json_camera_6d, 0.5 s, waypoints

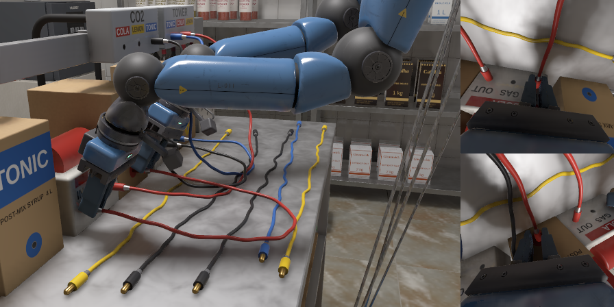R -171 22 935, -49 87 10, -26 -4 -96, 21. L -218 80 758, -41 82 39, -26 30 -92, 12. Base. Camera 364, 0 -95 -31
{"right": {"position": [-0.171, 0.022, 0.935], "rotation": [0.830, 0.499, -0.248, -0.264, -0.040, -0.964], "gripper": 0.021}, "left": {"position": [-0.218, 0.080, 0.758], "rotation": [0.874, 0.478, -0.084, -0.255, 0.304, -0.918], "gripper": 0.012}, "base": [0.000, 0.000, 0.000]}

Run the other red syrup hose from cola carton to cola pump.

{"right": {"position": [-0.173, 0.022, 0.935], "rotation": [0.828, 0.501, -0.251, -0.265, -0.043, -0.963], "gripper": 0.021}, "left": {"position": [-0.216, 0.080, 0.758], "rotation": [0.873, 0.480, -0.088, -0.260, 0.304, -0.917], "gripper": 0.023}, "base": [0.000, 0.000, 0.001]}
